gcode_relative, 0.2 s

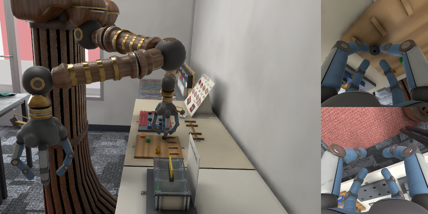R 48 -721 198, 0 0 -100, 94 34 0, 60, tips 0 -40 179, 40 0 179, 0 40 179, -40 0 179. L 454 -13 59, 0 0 -100, 8 -100 0, 44, tips 0 32 179, 32 0 179, 0 -32 179, -32 0 178. Base. Camera 349 -1459 644, 5 96 -29, 100 -3 5

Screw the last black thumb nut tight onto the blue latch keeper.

T1 G91 G1 X0.0 Y0.0 Z0.0 A0.0 B0.0 C0.0 S59.7
T2 G91 G1 X-0.5 Y0.0 Z-7.1 A0.1 B-0.2 C0.3 S44.0
